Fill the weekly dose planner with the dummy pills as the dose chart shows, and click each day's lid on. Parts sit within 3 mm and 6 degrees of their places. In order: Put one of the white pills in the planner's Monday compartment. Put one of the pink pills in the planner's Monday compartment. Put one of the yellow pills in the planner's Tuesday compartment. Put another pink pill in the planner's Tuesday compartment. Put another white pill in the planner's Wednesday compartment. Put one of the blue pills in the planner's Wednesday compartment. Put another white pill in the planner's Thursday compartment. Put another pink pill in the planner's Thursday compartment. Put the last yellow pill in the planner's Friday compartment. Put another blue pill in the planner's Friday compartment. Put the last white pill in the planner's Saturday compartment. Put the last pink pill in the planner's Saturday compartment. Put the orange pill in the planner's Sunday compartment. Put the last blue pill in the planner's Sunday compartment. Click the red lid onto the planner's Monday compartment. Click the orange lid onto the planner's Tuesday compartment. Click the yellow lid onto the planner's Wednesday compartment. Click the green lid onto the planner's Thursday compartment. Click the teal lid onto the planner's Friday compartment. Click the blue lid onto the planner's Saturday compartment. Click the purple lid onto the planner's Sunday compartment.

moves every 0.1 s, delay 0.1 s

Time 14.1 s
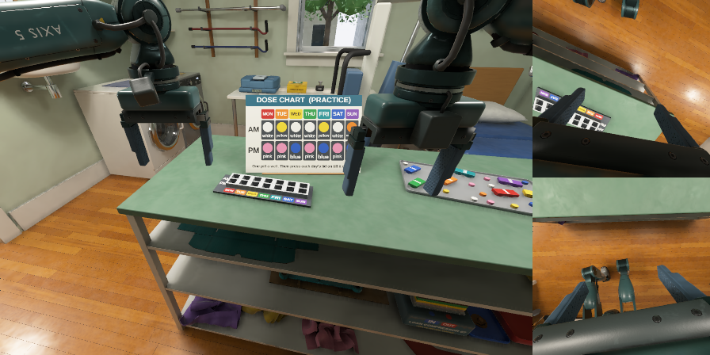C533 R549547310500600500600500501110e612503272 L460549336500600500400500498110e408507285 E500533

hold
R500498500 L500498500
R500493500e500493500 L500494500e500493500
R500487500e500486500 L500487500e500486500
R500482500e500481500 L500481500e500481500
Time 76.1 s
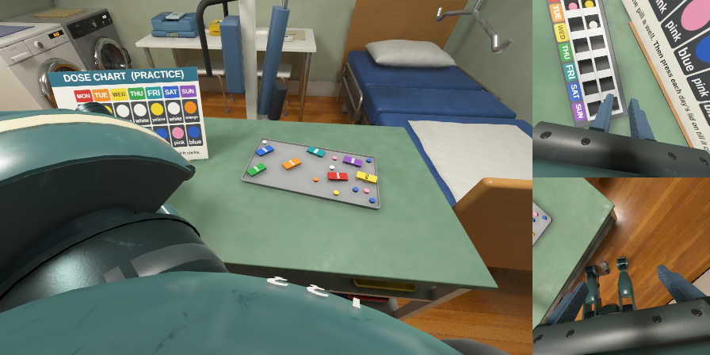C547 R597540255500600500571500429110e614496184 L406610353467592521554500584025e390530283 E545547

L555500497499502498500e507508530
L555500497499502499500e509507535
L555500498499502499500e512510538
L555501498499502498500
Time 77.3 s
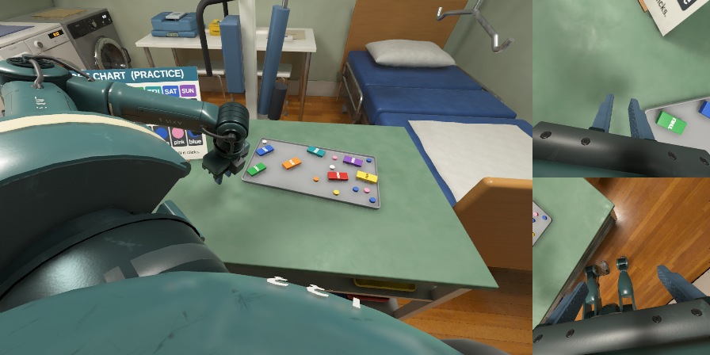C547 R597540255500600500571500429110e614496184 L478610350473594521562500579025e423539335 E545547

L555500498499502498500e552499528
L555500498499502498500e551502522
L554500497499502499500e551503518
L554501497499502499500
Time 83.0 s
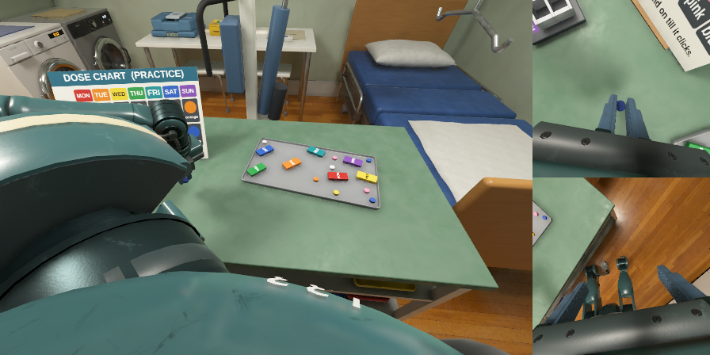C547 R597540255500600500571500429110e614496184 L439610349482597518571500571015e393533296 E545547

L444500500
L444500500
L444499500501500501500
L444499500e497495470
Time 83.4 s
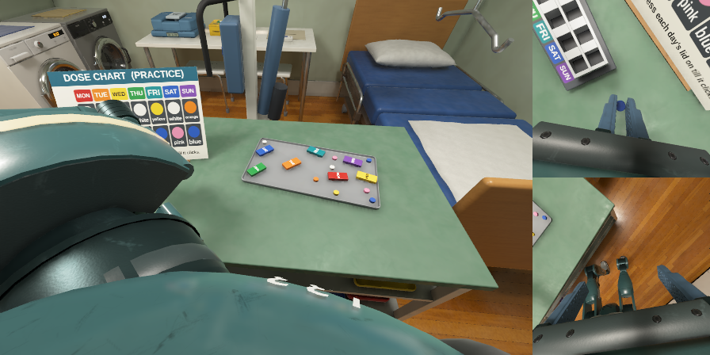C547 R597540255500600500571500429110e614496184 L415610349482597518571500571015e390529279 E545547

L444500500e498498474
L444501500e499499480
L444500499e500499486
L444500500e500502490
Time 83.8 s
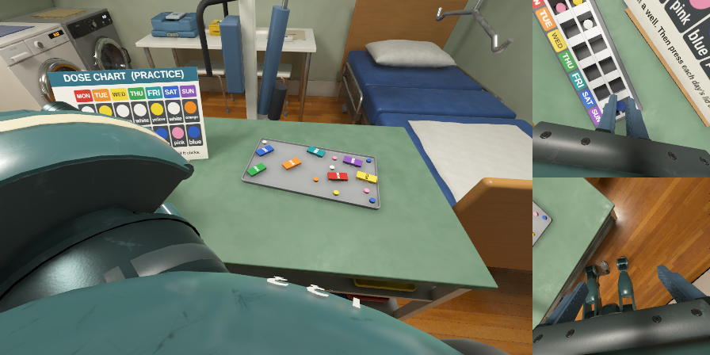C547 R597540255500600500571500429110e614496184 L390610348482597518571500571015e389529270 E545547

L444500500e500504494
L447500500e500505497
L452501500e499509502
L463506500
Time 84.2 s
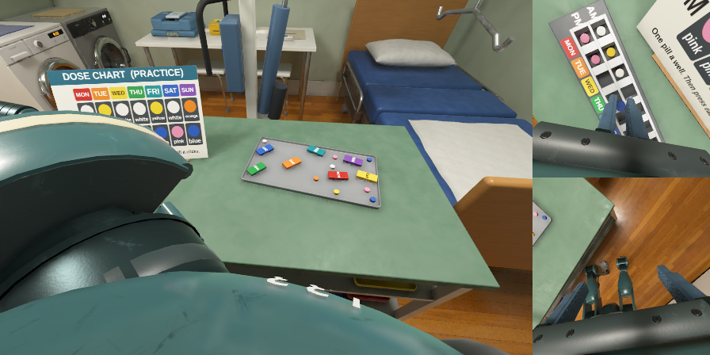C547 R597540255500600500571500430110e614496184 L367610348482597518571499571015e389531269 E545547

L474511500
L487509500
hold
hold
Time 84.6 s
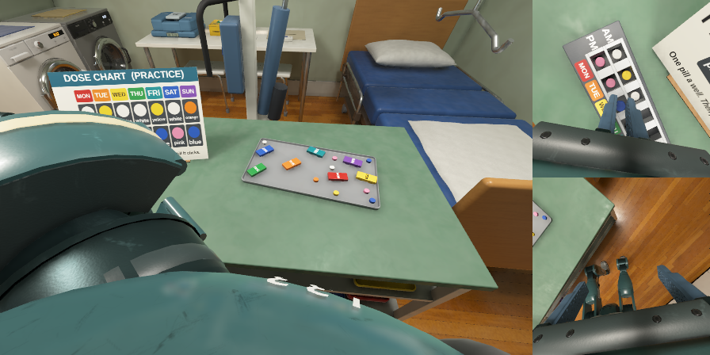C547 R597540255500600500571500429110e614497184 L360614348482597518571500571015e389534270 E545547

hold
L500503500
L500505501
L501504501
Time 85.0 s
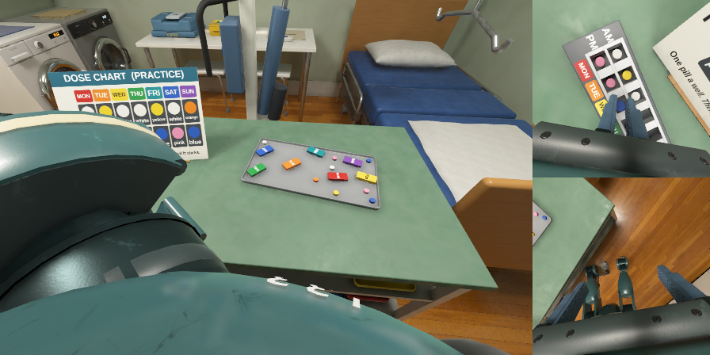C547 R597540255500600500571500429110e614497184 L360615348482597518571500571015e389535271 E545547

L500502500499500500510
L500501499
hold
hold
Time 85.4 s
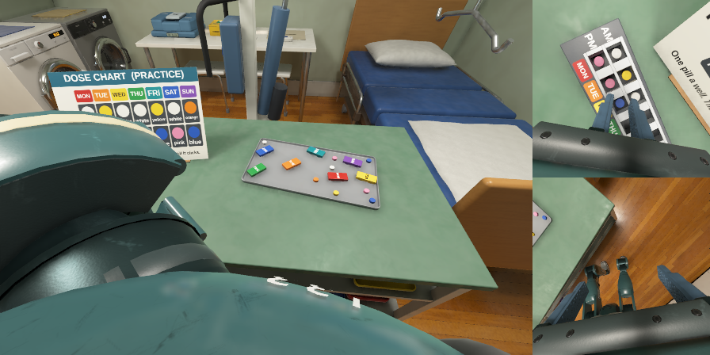C547 R597540255500600500571500429110e614496184 L360616348482597518571500571025e389535271 E545547

L501499500
L508492501
L518486502501500501500
L530487503
L540492504e501491498
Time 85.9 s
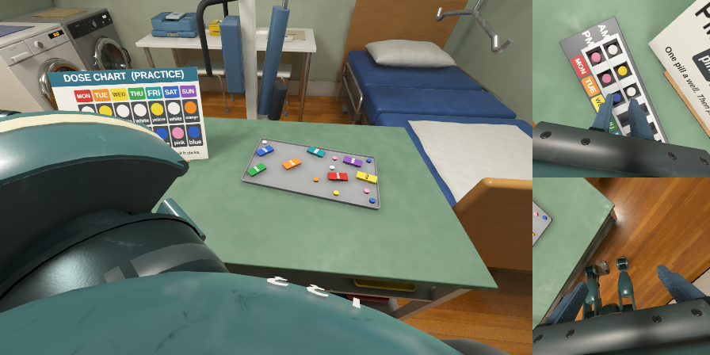C547 R597540255500600500571500429110e614496184 L366612348481596518571500571025e389531270 E545547

L549497505501500500500e500496501
L554500505e500497505
L556500505501500501500e501496513
L556501505e501500517
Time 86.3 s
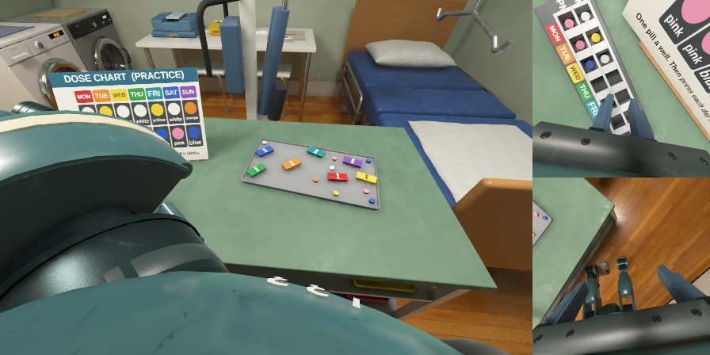C547 R597540255500600500571500429110e614497184 L387610351480596520571500571025e389529272 E545547

L555500505501500500500e501502520
L555501505501500500500e502503525
L556501505e503506529
L556500505501500501500
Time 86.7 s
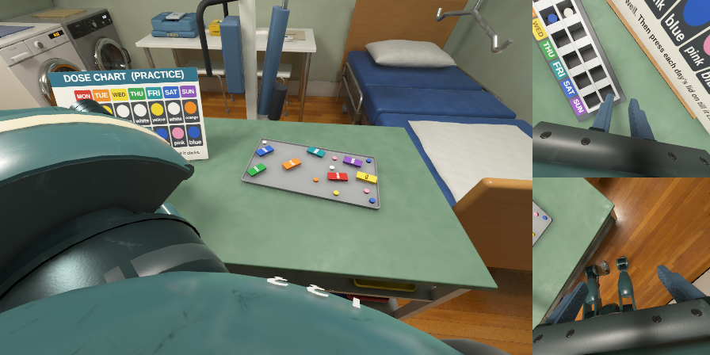C547 R597540255500600500571500429110e614496184 L412610353478595521571500571025e390530283 E545547

L555499506
L555500505
L555501505501500500500
L555501505501500501500
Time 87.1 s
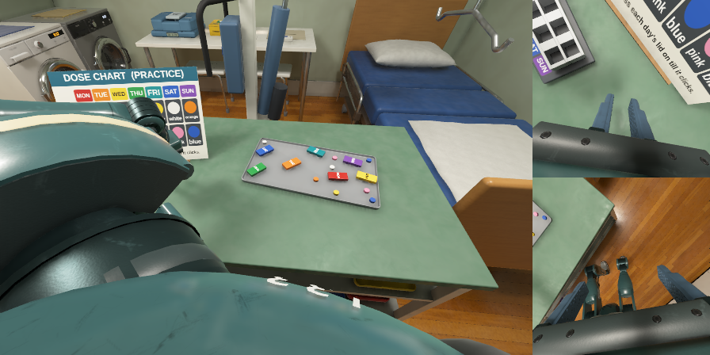C547 R597540255500600500571500429110e614496184 L436610356477595522571500571025e395533301 E545547

L555500505
L555500506501500501500
L555500506
L555500505
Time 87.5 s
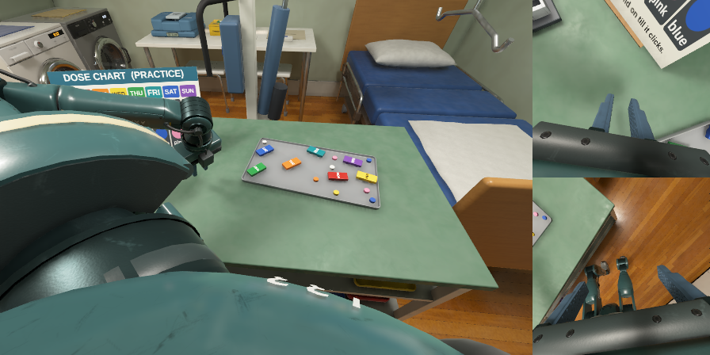C547 R597540255500600500571500429110e614496184 L460610359475594524571500571025e409536322 E545547

L555500505501500501500
L555500505e549505538
L555501505
L555500506501500500500
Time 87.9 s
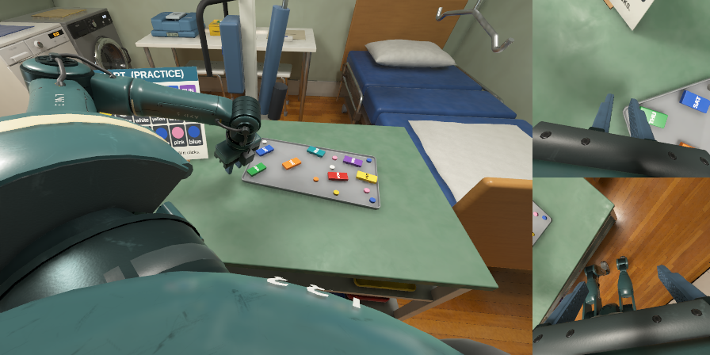C547 R597540255500600500571500430110e614496184 L484610361474593525571500571025e430539339 E545547

L555501504501500501500
L555500505
L555500505501501501500
L555499506502501501500e556502508
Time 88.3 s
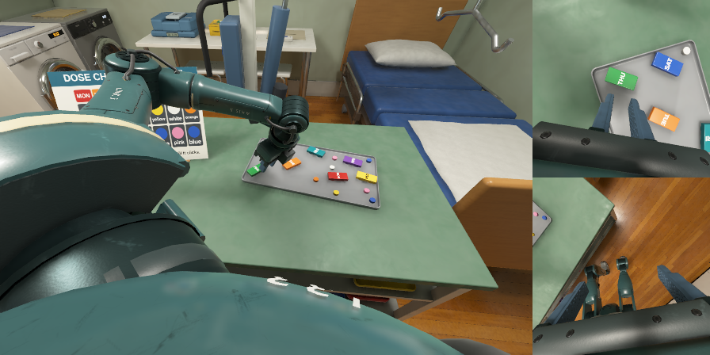C547 R597540255500600500571500429110e614496184 L508610364473593526570501571025e454542347 E545547

L555500505e556500504
L555500505501500500500
L555500506501500501500
L555499506
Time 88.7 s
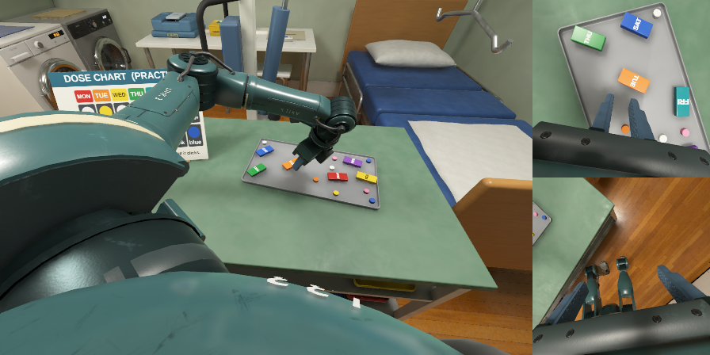C547 R597540255500600500571500429110e614496184 L532610366471592528571501571025e479543347 E545547

L551501505502500500500
L547501505
L537506504501501500500
L525511503501501500500
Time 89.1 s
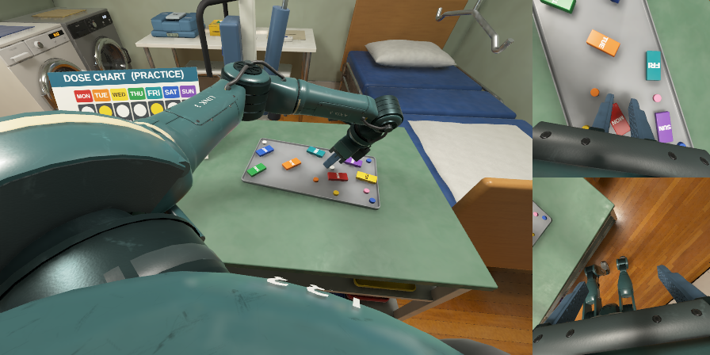C547 R597540255500600500571500429110e614496184 L554611368470591529570501571025e500545340 E545547

L512509502
hold
hold
hold
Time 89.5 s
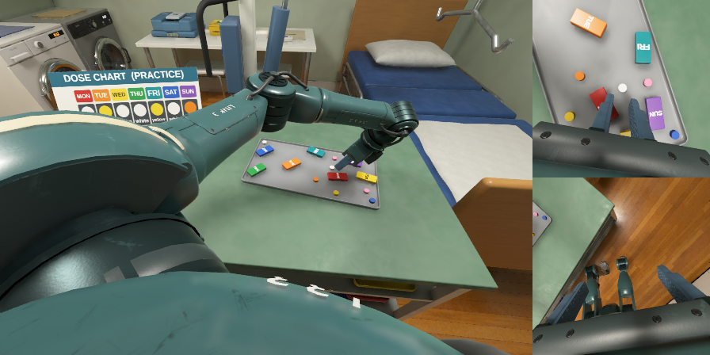C547 R597540255500600500571500429110e614496184 L558614369470591530571500571025e504547338 E545547

L492506510501499500500
L484512517501499501500
L485515514
L493513507500500500496
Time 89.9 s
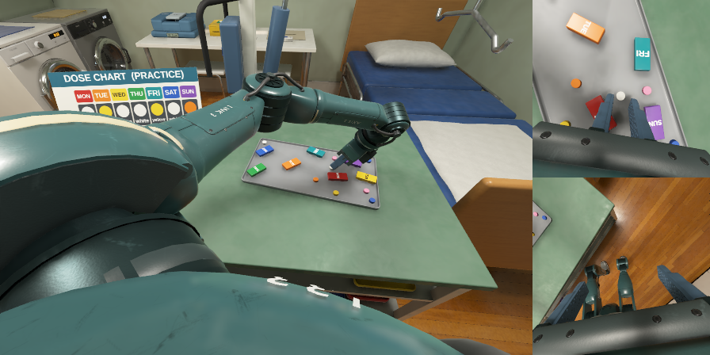C547 R597540255500600500571500429110e614497184 L554617373469590530570500571025e501548339 E545547

L498508502
L500504501501500500497
hold
hold
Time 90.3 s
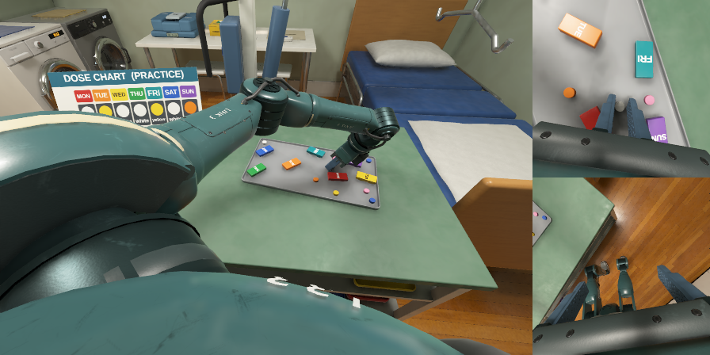C547 R597540255500600500571500429110e614497184 L553620375469590531570500571020e501550339 E545547

L500500500500500500496
hold
L500500500500500500496
hold
L500498500500500500496
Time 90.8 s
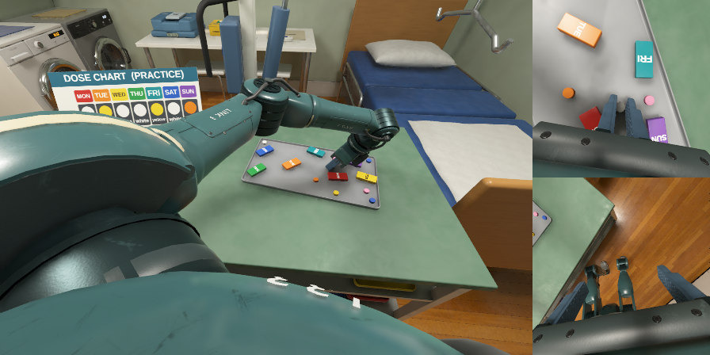C547 R597540255500600500571500429110e614497184 L553620375469590531570500571015e501550339 E545547

L500489500500500500505
L498479500
L488476498
L474480497
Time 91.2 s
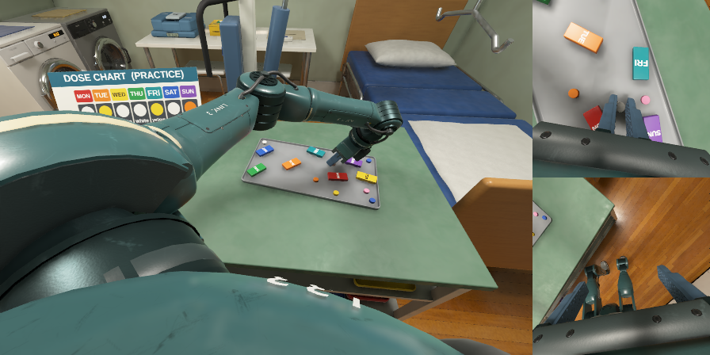C547 R597540255500600500571500429110e614497184 L551613374469590531570499571015e497546341 E545547

L462489496
L453497495499500500500
L448500494
L447500494
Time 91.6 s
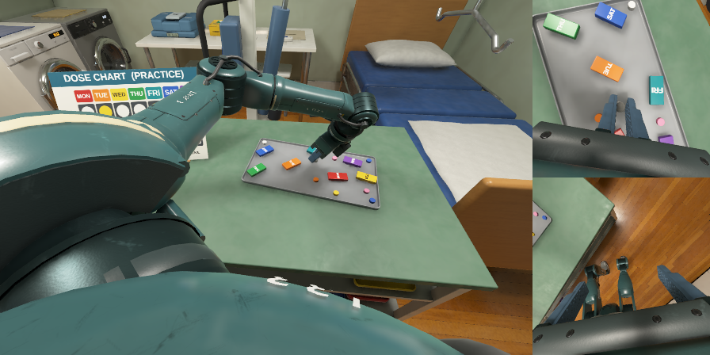C547 R597540255500600500571500429110e614497184 L532610372470590531571499571015e477543347 E545547

L447500494
L446501494e448494499
L446501494e450492496
L447500494
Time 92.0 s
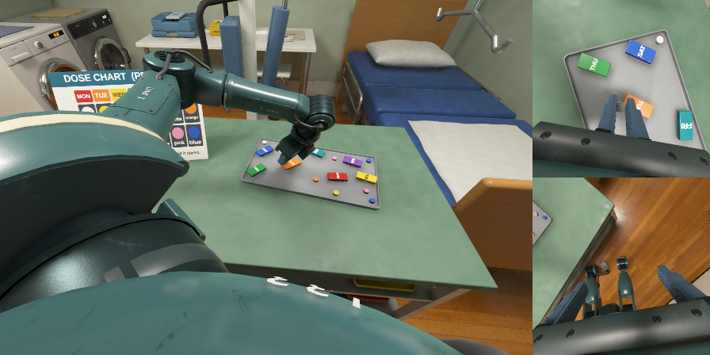C547 R597540255500600500571500429110e614496184 L509609369470590531570499571015e454540347 E545547

L447500494
L447500494
L447501494
L447500495
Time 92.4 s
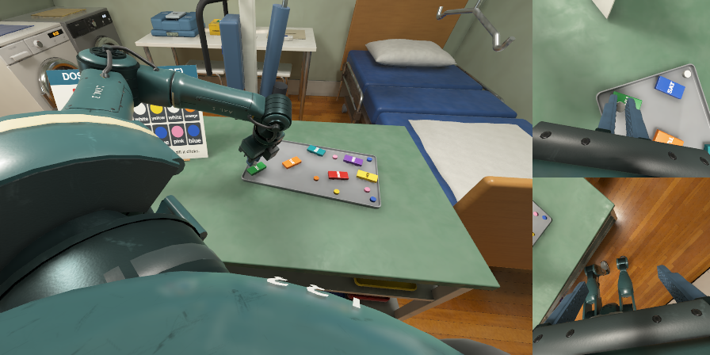C547 R597539255500600500571500429110e614496184 L486609366470590531570499571015e431538339 E545547

L447500495
L447500494e456494467
L447500495
L448500495
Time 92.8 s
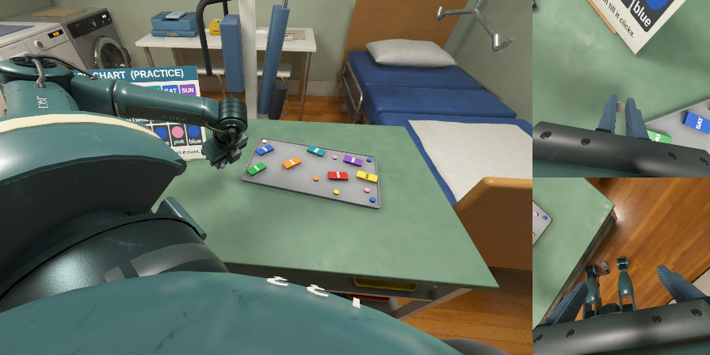C547 R597540255500600500571500429110e614496184 L463610363470590530570500571015e411537325 E545547

L448500495
L447499495
L447500495
L447500495e477495454
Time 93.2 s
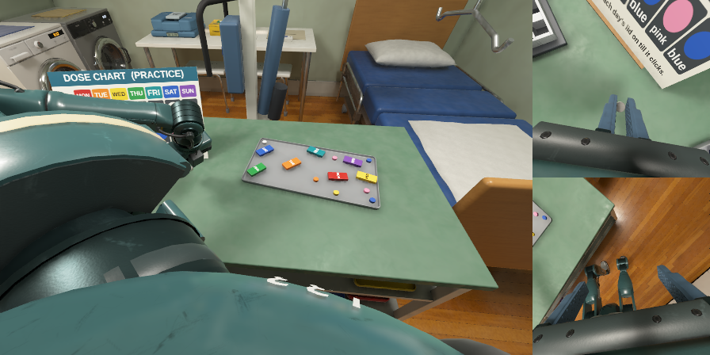C547 R597540255500600500571500429110e614496184 L440610361470590530570500571015e397534306 E545547

L447500495
L447500495
L447500495
L447500495
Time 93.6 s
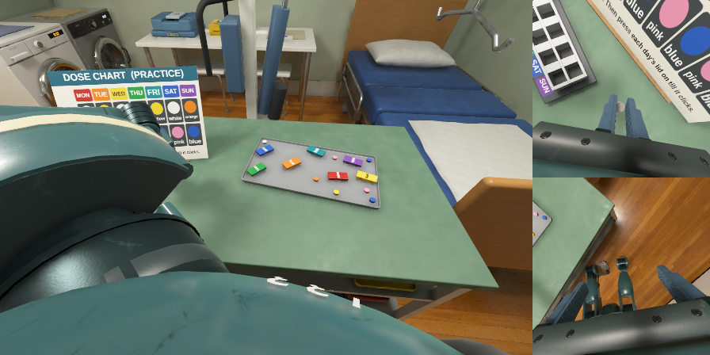C547 R597540255500600500571500429110e614496184 L416610358470591530570500571015e391531287 E545547

L448499496e495494469
L448500495e496497470
L447500495
L447500495
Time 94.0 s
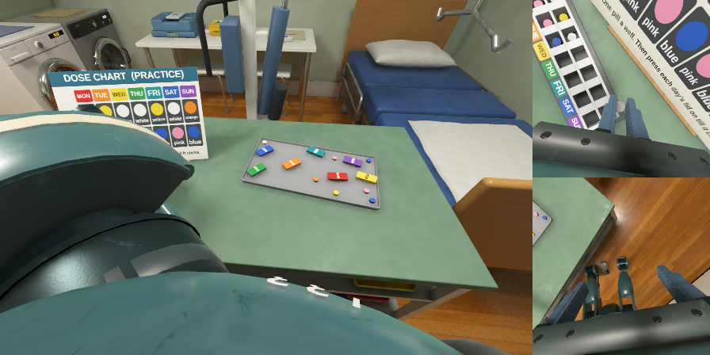C547 R597540255500600500571500430110e614496184 L393610356470591530570500571015e389529275 E545547

L450500496
L455501496
L465506497e499506494
L476511498e499509497
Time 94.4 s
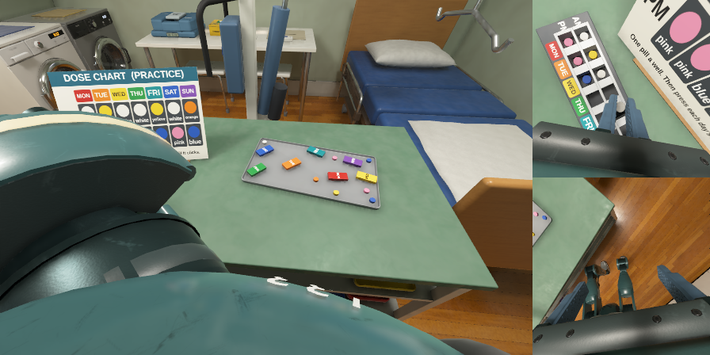C547 R597540255500600500571500430110e614497184 L374611354470591530570500571015e389529270 E545547

L488508499e500503502
L496503500e500501501
hold
L500500500
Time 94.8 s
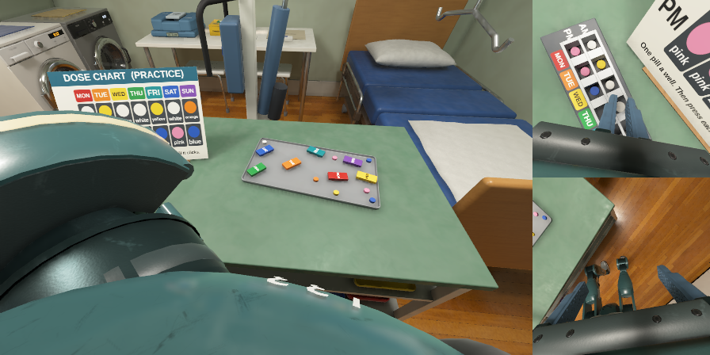C547 R597540255500600500571500430110e614496184 L371613354470591530570500571015e389530271 E545547

hold
L500502501
L499505501
L499505501
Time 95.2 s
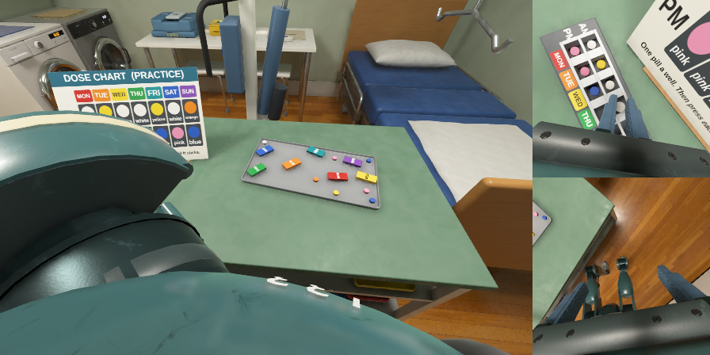C547 R597540255500600500571500429110e614496184 L370614354470591530570500571015e389530271 E545547

L499502500500500500510
L500501500
hold
hold
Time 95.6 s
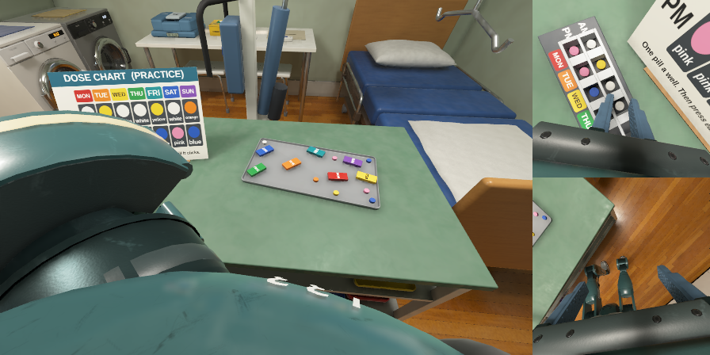C547 R597540255500600500571500429110e614496184 L370615354470591530570500571025e389530272 E545547

L501498500
L508492500
L517486501
L529488502500501500500
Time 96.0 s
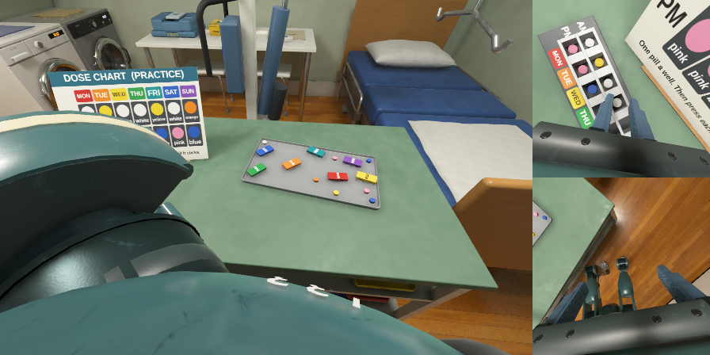C547 R597540255500600500571500429110e614496184 L374612354470591530570500571025e389529271 E545547

L539493502500502500500
L547497503500502500500
L552499504500502500500e500505513
L554500504500502500500
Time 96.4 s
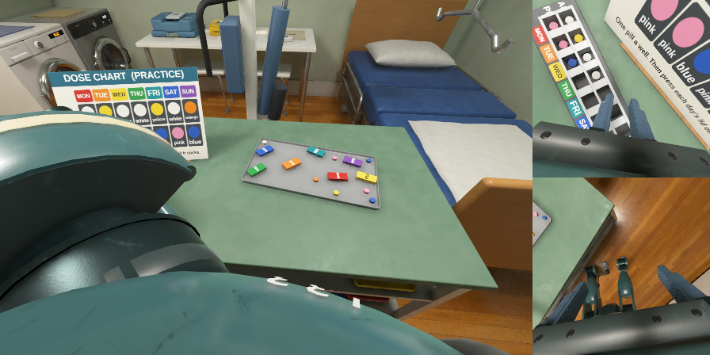C547 R597540255500600500571500429110e614496184 L394610356470590531572500569025e389528274 E545547

L553501504500502499500
L554501504499502499500
L554500505499502500500
L554500505500502500500
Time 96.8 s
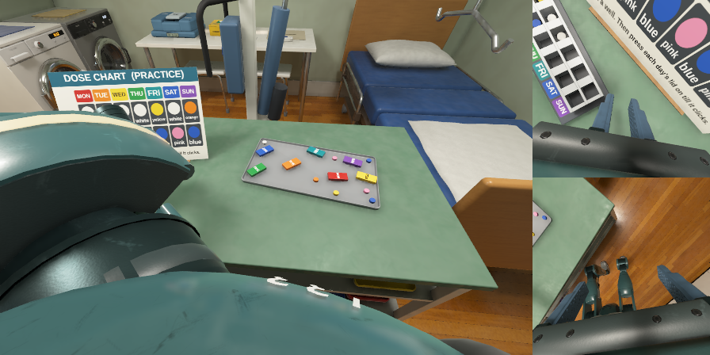C547 R597540255500600500571500429110e614496184 L417610358471591531574500567025e391531286 E545547

L553500505500502500500e510510538
L553500505500502500500e514513541
L553501506500503500500
L554501506
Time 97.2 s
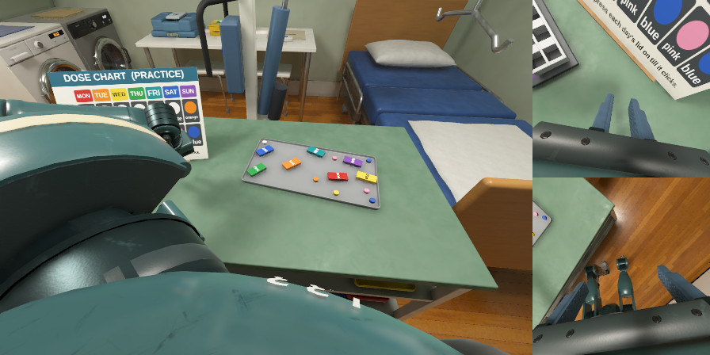C547 R597540255500600500571500429110e614496184 L440610361472590533577500564025e397535304 E545547

L553500506499502499500
L553500506499502499500
L553500506500502500500
L554500507500503500500
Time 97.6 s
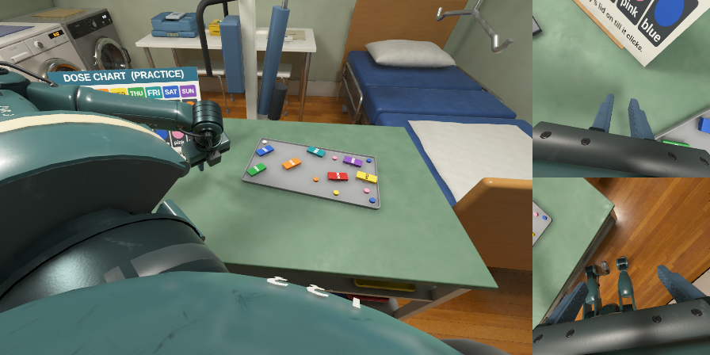C547 R597540255500600500571500429110e614496184 L464610364473591533578500562025e410537324 E545547

L553500507
L553500507500502500500
L553500507500502500500
L553500507500503499500e549501525
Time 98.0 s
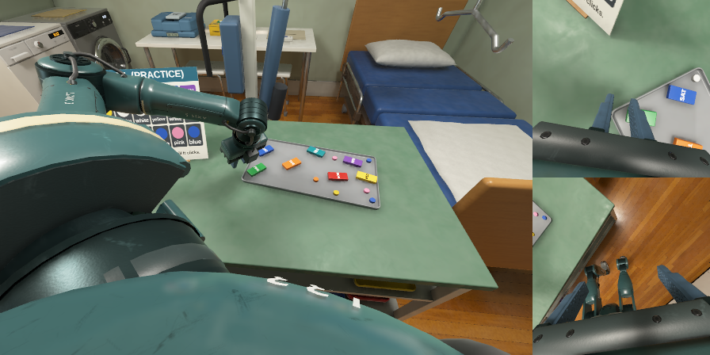C547 R597540255500600500571500429110e614496184 L487610367474590534580501560025e430540339 E545547

L553500507
L553500508500502500500
L553501508500503500500
L553500508
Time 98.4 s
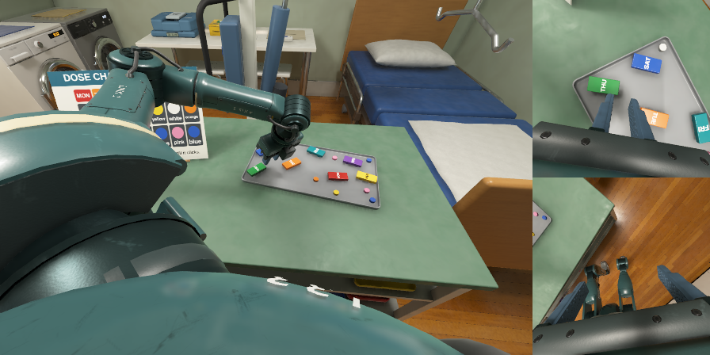C547 R597540255500600500571500429110e614496184 L510610371476591534582501557025e452540346 E545547

L553500508500502499500
L553500508500503500500
L552500509501503500500
L553500509e552501494
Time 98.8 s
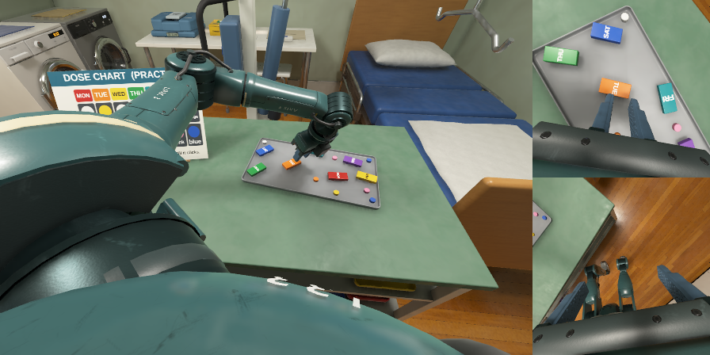C547 R597540255500600500571500429110e614496184 L533610374477591535584501554025e474542347 E545547

L552500509500502499500
L550499509500503499500
L545501509
L535506507501502500500
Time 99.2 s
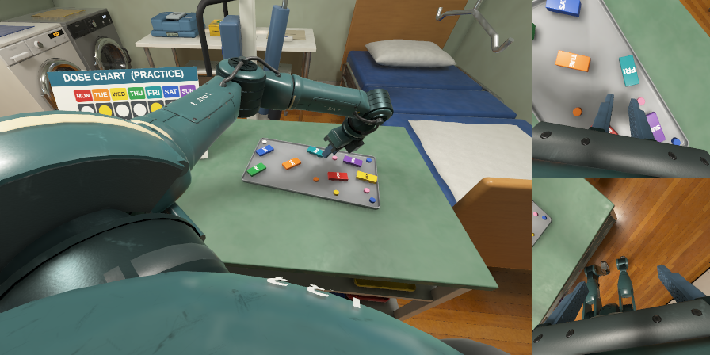C547 R597540255500600500571500429110e614496184 L555610378478591536585501552025e496544342 E545547

L524511505
L511508503
L503503501
hold
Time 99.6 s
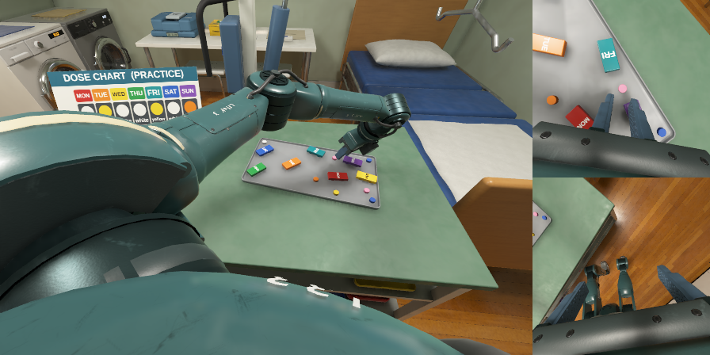C547 R597540255500600500571500429110e614496184 L562613379478591536586500551025e504546337 E545547

hold
L494508511
L489514520
L490516517
L495513509501501500496
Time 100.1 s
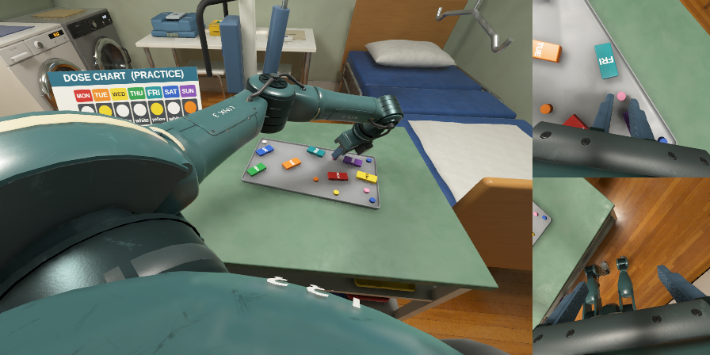C547 R597540255500600500571500429110e614496184 L559617385478591536586500551025e503549337 E545547

L499509503
L500504501500500500497
hold
hold
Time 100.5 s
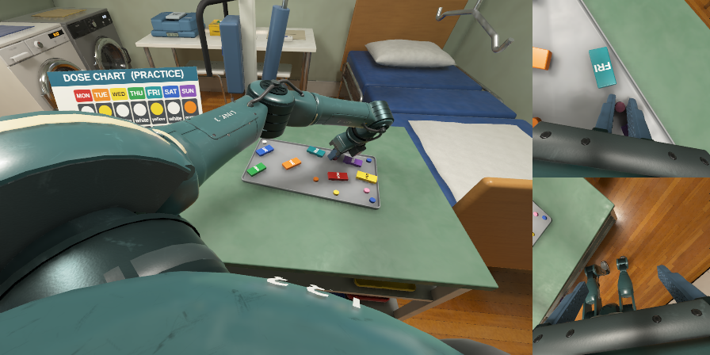C547 R597540255500600500571500429110e614496184 L558620386478590537586500550020e504550337 E545547

L500500500500500500496
L500500500
L500500500500500500496
hold
L500498500500500500496
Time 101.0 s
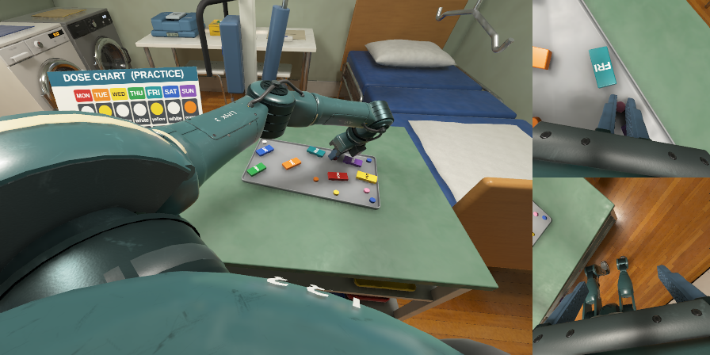C547 R597540255500600500571500429110e614496184 L558620386478590537586500550015e504550337 E545547

L500489500500500500505
L498479500
L487476497500498500500
L474480493500497500500
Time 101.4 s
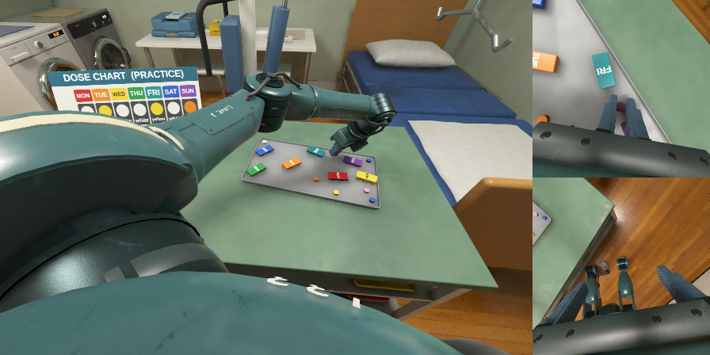C547 R597540255500600500571500429110e614496184 L556613385478590537586500551015e499546340 E545547

L461489491500495500500
L451497489499493501500
L446500488499492501500
L445500487499492500500
